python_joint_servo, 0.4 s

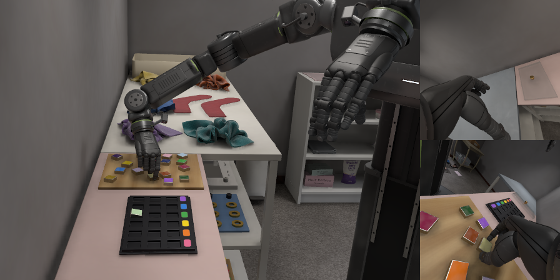R joints -8 68 -16 62 119 -70 -114, 316 -521 23, 0 0 -100, 29 96 0, 14, tips 12 21 105, 13 58 105, 5 37 62, -8 34 55, -18 33 50. L joints 133 40 -125 129 73 -63 91, 465 121 360, 0 0 -100, -100 0 0, 81, tips 13 10 103, 18 -89 104, 3 -90 105, -11 -90 102, -24 -88 86. Torso joints 797. Base. Camera 967 425 519, -64 -70 -32, -75 66 5
right.servo_j([-0.131, 1.187, -0.273, 1.085, 2.083, -1.222, -1.993])
right.gripper.move(0.014)
right.move_thumb(0.012, 0.021, 0.105)
right.move_index(0.013, 0.058, 0.105)
right.move_middle(0.005, 0.037, 0.062)
right.move_ring(-0.008, 0.034, 0.055)
right.move_little(-0.018, 0.033, 0.050)
left.servo_j([2.327, 0.705, -2.189, 2.248, 1.276, -1.099, 1.589])
left.gripper.move(0.081)
left.move_thumb(0.013, 0.010, 0.103)
left.move_index(0.018, -0.089, 0.104)
left.move_middle(0.003, -0.090, 0.105)
left.move_ring(-0.011, -0.090, 0.102)
left.move_little(-0.024, -0.088, 0.086)
torso.move(0.797)
base.move(0.000, 0.000, 0.000)

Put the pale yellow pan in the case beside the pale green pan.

right.servo_j([-0.145, 1.198, -0.265, 1.098, 2.091, -1.218, -1.988])
right.gripper.move(0.000)
right.move_thumb(0.013, 0.030, 0.103)
right.move_index(0.014, 0.049, 0.103)
right.move_middle(0.005, 0.037, 0.060)
right.move_ring(-0.008, 0.034, 0.053)
right.move_little(-0.018, 0.033, 0.049)
